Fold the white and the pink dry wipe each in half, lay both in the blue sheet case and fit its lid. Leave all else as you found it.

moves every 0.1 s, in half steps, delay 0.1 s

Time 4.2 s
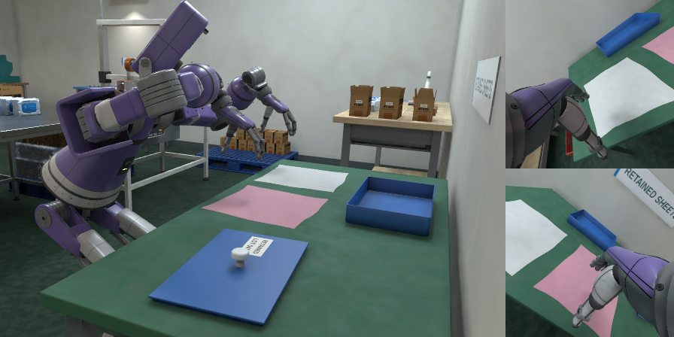C513 R496559559500600500594500467096t515488623i521606624m504606625r487607622e451513493 L526556647500600500406500533096t515512623i521394624m504394625r487393622e463552701

B508531492
B508529493
B507527493
B507525493
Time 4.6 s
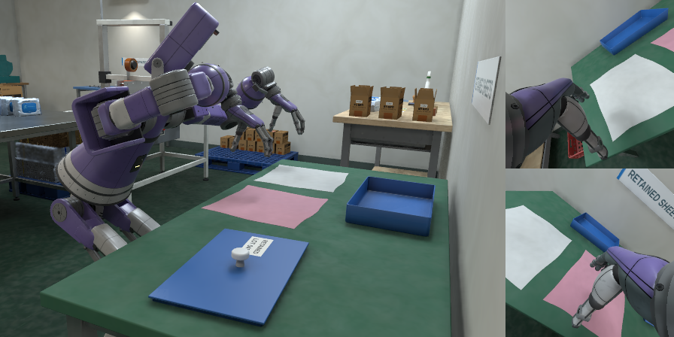C513 R502559568500600500594500465096t515488623i521606624m504606625r487607622e456513503 L534556655500600500407500535096t515512623i521394624m504394625r487393622e473552711

B506523494
B506522494
B505520495
B504517496
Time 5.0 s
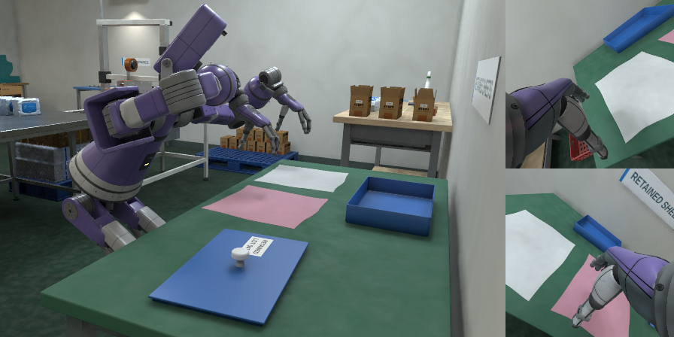C513 R508559574500600500593500463096t515488623i521606624m504606625r487607622e460513510 L541556660500600500407500537096t515512623i521394624m504394625r487393622e481552717

B504514496
B503512496
B503510497
B502508498
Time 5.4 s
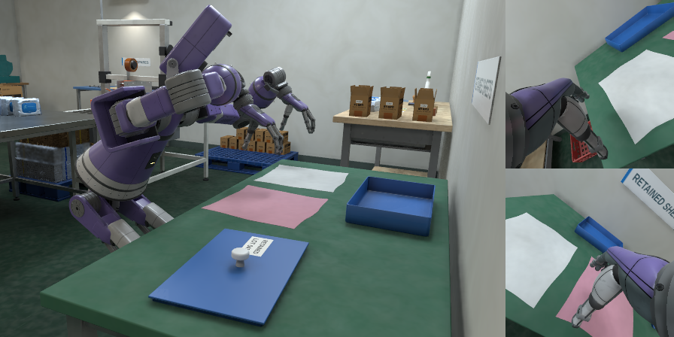C513 R511559577500600500592500462096t515488623i521606624m504606625r487607622e463513514 L545556663500600500408500538096t515512623i521394624m504394625r487393622e486552722

B501506499
hold
hold
hold
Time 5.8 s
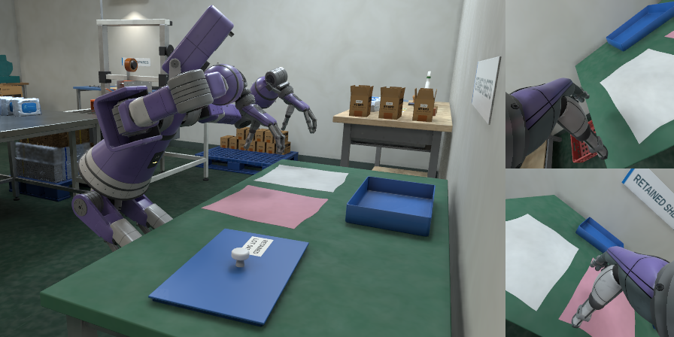C513 R512559579500600500592500462096t515488623i521606624m504606625r487607622e464513517 L546556665500600500408500538096t515512623i521394624m504394625r487393622e488552724

hold
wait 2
R499502502502500501500
R497506507506502502500
R493510515512504507500e501504498
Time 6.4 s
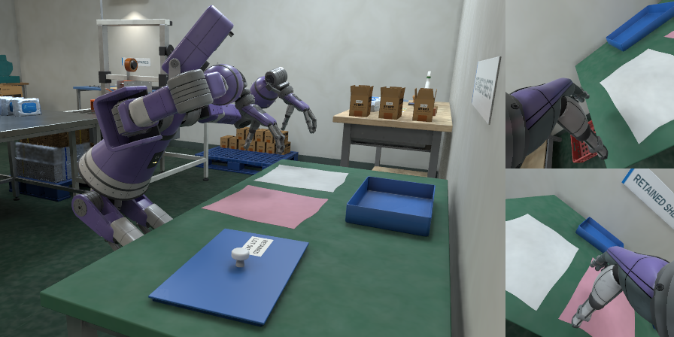C513 R511559579500600500592500462096t515488623i521606624m504606625r487607622e464513516 L546556665500600500408500538096t515512623i521394624m504394625r487393622e488552724

R487516523521506512500e498504496
R483522530529508515500e497504495
R477524541536512519500e498510493
R473524550544516525500e498512493
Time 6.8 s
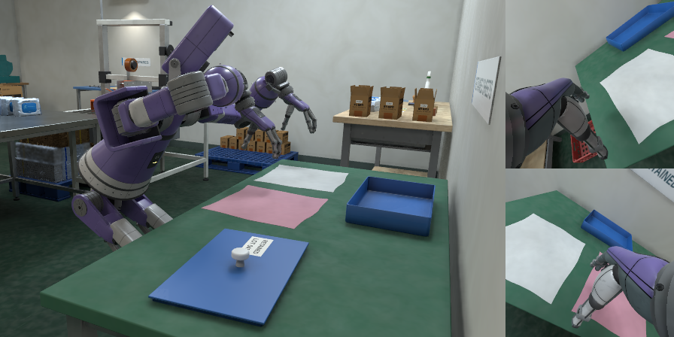C513 R509562584493599514590513459096t515488623i521606624m504606625r487607622e464514516 L546556665500600500408500538096t515512623i521394624m504394625r487393622e488552724

R466520558550520530500e499518494
R463512565557528538500e498518490
R459504573562534545500e496516489
R464490576567542551500e496520489
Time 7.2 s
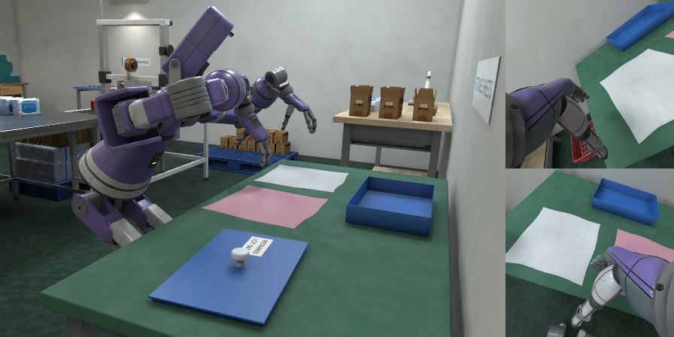C513 R502566597478585548578545456096t515488623i521606624m504606625r487607622e463518514 L546556665500600500408500539096t515512623i521394624m504394625r487393622e488552724

R471476577570548556500e494524488
R481460575571554565500e497524487
R494444567572562573500e494524488
R513432557575570586500e493528487
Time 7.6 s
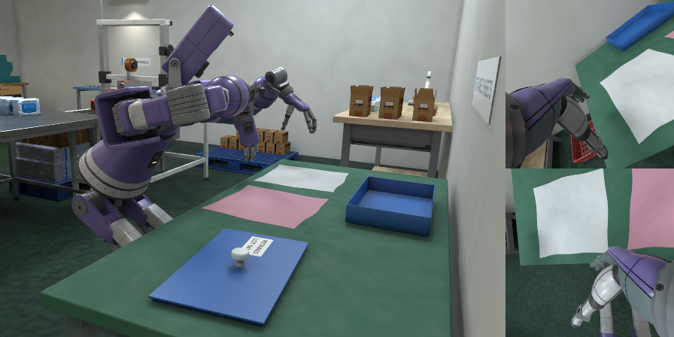C513 R495560614476540588537588470096t515488623i521606624m504606625r487607622e463521513 L546556665500600500408500538096t515512623i521394624m504394625r487393622e488552724

R536426542575572591500e491530485
R560426525575576601500e493528489
R584430504576578610500e493530489
R603442483576578616500e495532491
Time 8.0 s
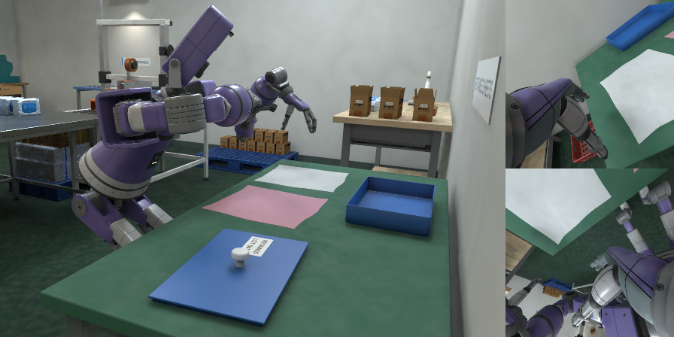C513 R503543624520486597469593520096t515488623i521606624m504606625r487607622e461527510 L546556665500600500408500538096t515512623i521394624m504394625r487393622e488552724

R619458464580578621500e498536493
R628476449583578626500
R623496443586574626500
R616512442589570626500
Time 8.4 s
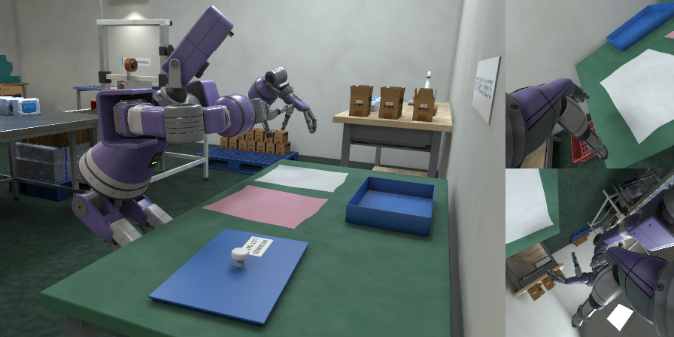C513 R529533617581487557446521582096t515488623i521606624m504606625r487607622e461533509 L546556665500600500408500538096t515512623i521394624m504394625r487393622e488552724

R600528449590566624500
R580540462590560618500
R558548475586558613500
R537550489578554604500
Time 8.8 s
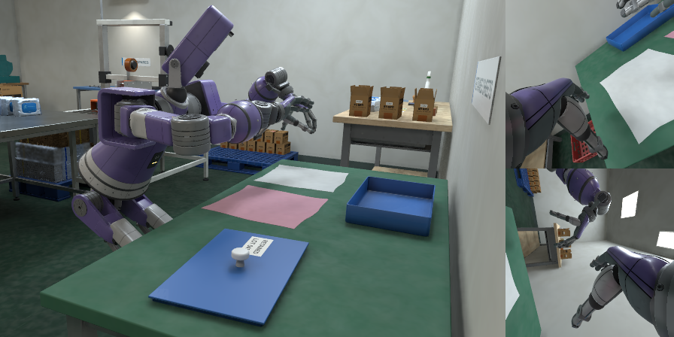C513 R550541605587544523509440580096t515488623i521606624m504606625r487607622e465540513 L546556665500600500408500538096t515512623i521394624m504394625r487393622e488552724

R518550499567550595500
R505548504555548585500
R492544507540546578500
R483538505524542566500
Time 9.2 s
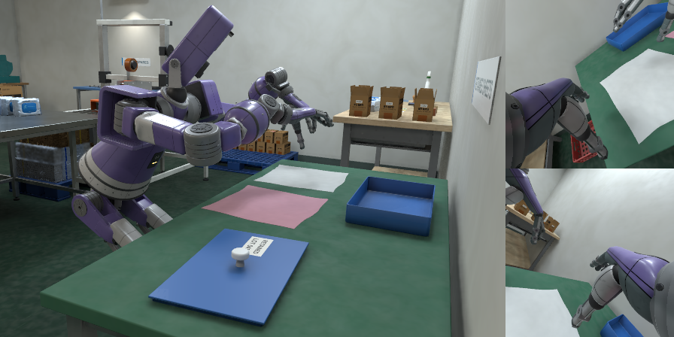C513 R554553604549582529576443531096t515488623i521606624m504606625r487607622e472547521 L546556665500600500408500538096t515512623i521394624m504394625r487393622e488552724

R478532498510542554500
R475524490499540546500
R475516483491538539500
R476508478486534530500
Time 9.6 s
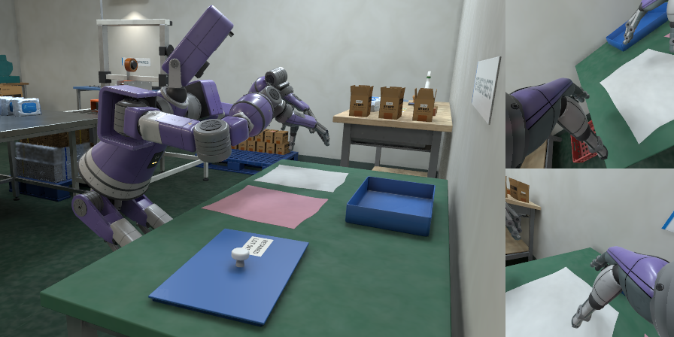C513 R549560604522593529597477500096t515488623i521606624m504606625r487607622e477545528 L546556665500600500408500538096t515512623i521394624m504394625r487393622e488552724

R478502477481532523500
R479496475479528516500
R482492475480526512500
R484490475482524509500
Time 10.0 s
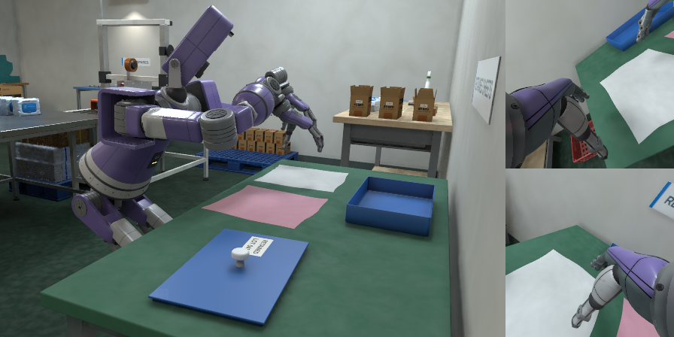C513 R543561599509599514597494478096t515488623i521606624m504606625r487607622e480538533 L546556665500600500408500538096t515512623i521394624m504394625r487393622e488552724

R486490479484520507500
R488490483486516504500
R490490487489512504500
R493492492493508502500
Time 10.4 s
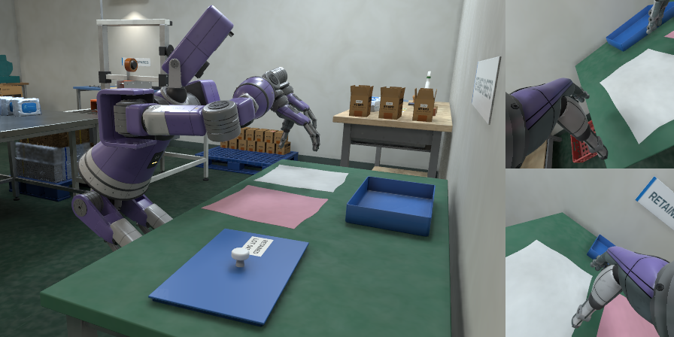C513 R540559594505600502593495464096t515488623i521606624m504606625r487607622e482533536 L546556665500600500408500538096t515512623i521394624m504394625r487393622e488552724

R497498497
R498500499
hold
hold
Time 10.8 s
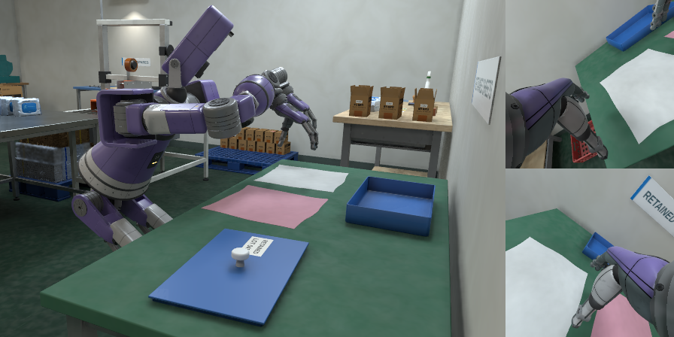C513 R539558592505600498592495461096t515488623i521606624m504606625r487607622e482531537 L546556665500600500408500538096t515512623i521394624m504394625r487393622e488552724

hold
R500508500t500505501i500495501m500495500r500495500 L506508487t500495501i500505501m500505500r500505500
R500516500t500510501i500490501m500489500r500489500e498498496 L511518470498500499500t500490501i500510501m500511500r500511500
R500524500t500511501i500488501m500488500r500488500e497490495 L519528454500500497500t500489501i500512501m500512500r500512500
R501528498t500513500i500488500m500488500r500488500e495482493 L525538440498500496500t500487500i500512500m500512500r500512500
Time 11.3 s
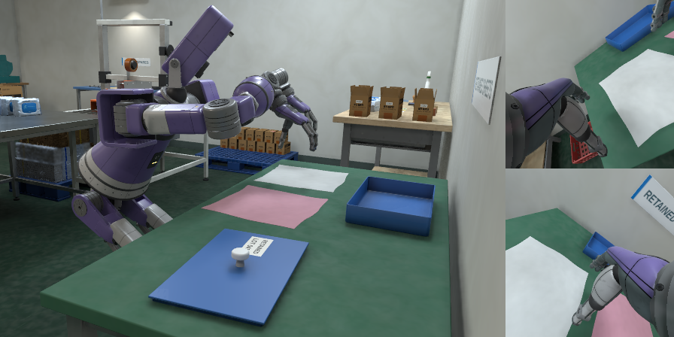C513 R539560592505600499592495461093t515493624i521600625m504601625r488602622e482532536 L547558662500600499408501539093t515507624i521400625m504399625r488398622e488550724

R501530498498500499500t500512500i500489500m500488500r500488500e495484493 L529544429498500496500t500488500i500511500m500512500r500512500
R501532498t500512500i500489500m500488500r500488500e497494495 L531550420498500496500t500488500i500511500m500512500r500512500
R500534500t500506500i500495500m500489500r500490500 L529546429t500497500i500501500m500501500r500506500
R500540500t500505500i500495500m500495500r500495500 L523548439498500496500t500487500i500506500m500503500r500505500
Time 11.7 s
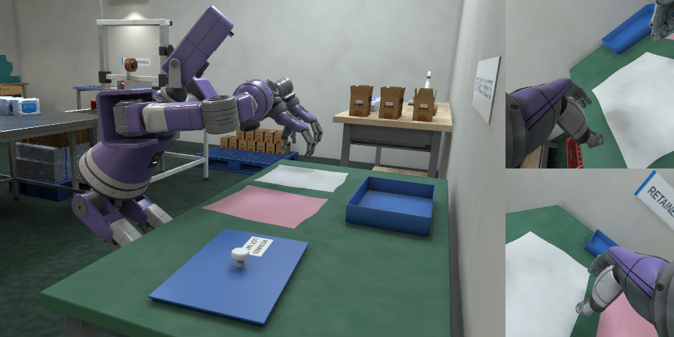C513 R539566592505600498592494461063t515508624i521585626m504586625r488586622e481529535 L553566648503600499408503539063t515492624i521415626m504414625r488414622e497556716

R500550500t500504500i500496500m500497500r500497500 L517550457t500499500i500502500m500502500r500502500
R500556500t500510500i500494500m500498500 L512550469t500496500i500504500m500505500r500504500
R500550500t500501500i500498500m500499500 L508542481m500502500r500502500
R500538500t500508499i500495499m500497499 L506530487t501483497i500510499m500504499
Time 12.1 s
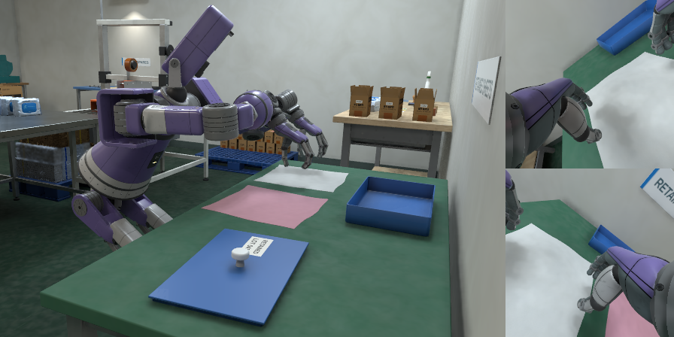C513 R539576592505600498592494461051t515514624i521579626m504580625r488580622e481534534 L557577638504600498408505538054t515486625i521418626m504417625r488419622e502564708

R500520500t500497500i500501500m500501500 L502518494t500499500i500502500m500502500
Rt500498500m500501500 Lt500490498i500507499m500505499
Lt499509501i500496500m500500501
hold
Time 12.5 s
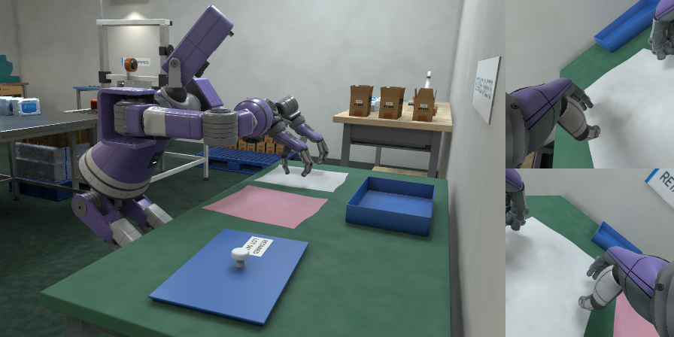C513 R539581592505600498592494461048t515516624i521578625m504579625r488580622e481538534 L558581636504600498408505538042t515479624i521424625m504421625r488420622e501566707

R500502500 L500502500
R500514500 L500514500
R502528501 L502528501
R502530501e500510500 L500530503
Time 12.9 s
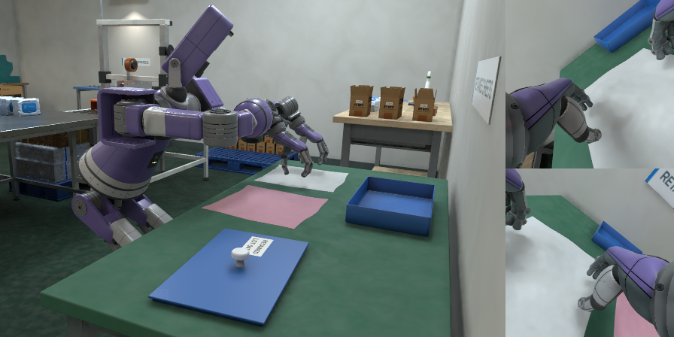C513 R539582592505600498592494461050t515515624i521579626m504580625r488580622e481538534 L558582636504600498408505539050t515485624i521421625m504420626r488420622e501566708

R499526502 L500524503
R499522502 L500522500
R500520500 L500520500
R501512498 L500514500
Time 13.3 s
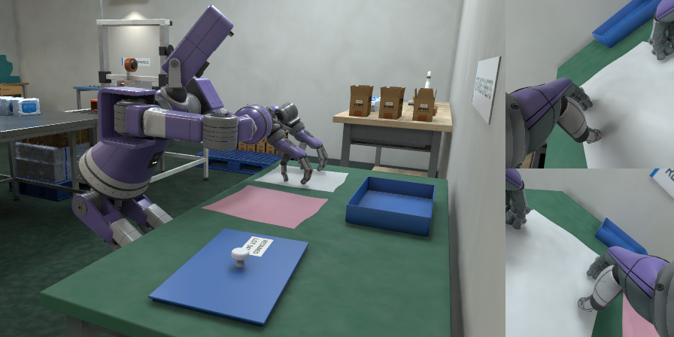C513 R539587592505600498592494461050t515515624i521579626m504580625r488580622e481541534 L558587636504600498408505539050t515486624i521421625m504420626r488420622e499568709

hold
hold
R504508498t500503500i500497500m500497500r500497500 L504508498t501497500i500503500m500504499r500503500
R508504496t500505500i500495500m500495500r500495500 L508504496t501495500i500505500m500506499r500505500
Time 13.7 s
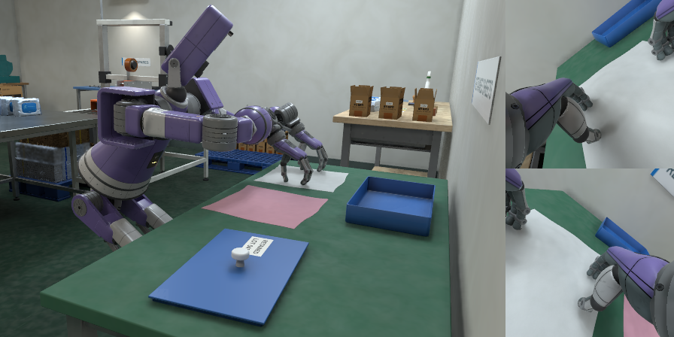C513 R539588592505600498592495461050t515515624i521579626m504580625r488580622e481541534 L558587636504600498408505538050t514485624i521421625m504420626r488420622e499568709

R511504496i500495500r500495500 L511504496r500505500
R512504494t500501500i500494500m500495500r500495500 L511504496i500505500m500505500r500505500
R512504494i500494500m500495500r500495500 L511504496i500504500m500504500r500505500
R512504494i500494500m500495500r500495500 L512504494i500504500m500504500r500505500
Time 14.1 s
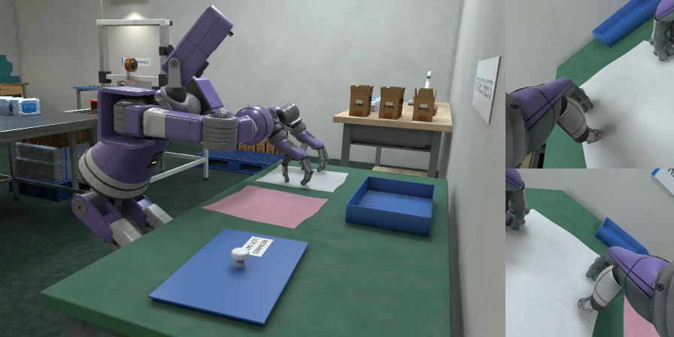C513 R541588592504600498592495461046t515513624i521574626m504575625r488575622e481541534 L559587636504600498408504538045t515486624i521426625m504426625r488425622e500568707

R512504494t500502500i500494500m500495500r500495500 L512504494i500504500m500504500r500505500
R512504494i500494500m500495500r500495500 L511504493t500494500i500504500m500504500r500505500
R512504494t501503500i500494500m500495500r500495500 L509504495i500504500m500504500r500505500
R512504494i500494500m500495500r500495500 L511504496i500504500m500504500r500505500
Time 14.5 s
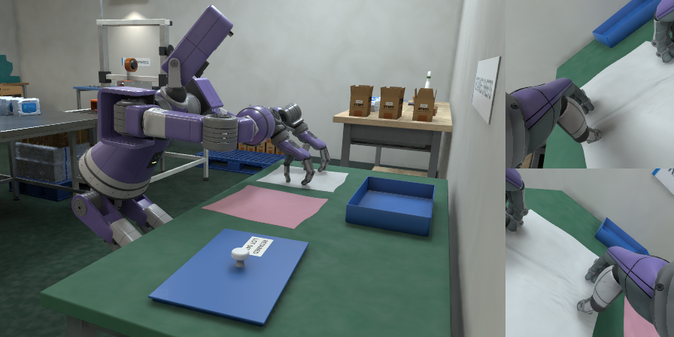C513 R543588591505600498592495461043t514509624i521566626m504568625r488568622e481541535 L561587635504600498408504538039t515485624i521431625m504432625r488431622e501569706

R512504494i500494500m500495500r500495500 L512504494t501493500i500504500m500504500r500505500
R512504494i500494500m500495500r500495500 L512504494t501492500i500504500m500504500r500505500
R511504496t500504500i500494500m500495500r500495500 L512504494i500504500m500504500r500505500
R509504495i500494500m500495500r500495500 L511504496t501492499i500504500m500504500r500505500
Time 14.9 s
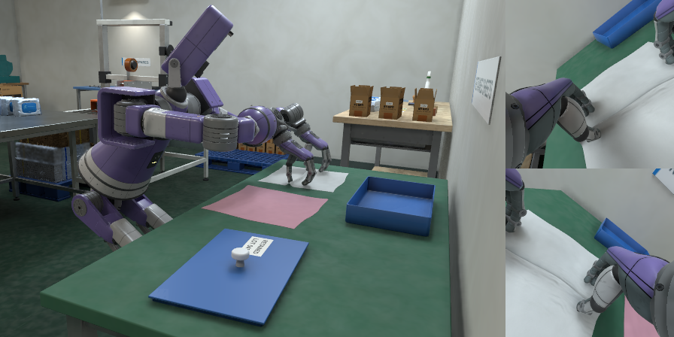C513 R545588590505600498592495461037t515508624i521559626m504562625r488562622e481541535 L563587634504600498408504538032t514483625i521436625m504436625r488438622e502569704

R508504496i500493499m500495500r500495500 Lt500491499i500504500m500504500r500505500
Ri500493499m500495500r500495500 Li500505500m500504500r500505500
Ri500494499m500495500r500495500 Lt500493500i500505500m500504500r500505500
Ri500496499m500495500r500494500 L501504498t500493500i500505500m500504500r500505500
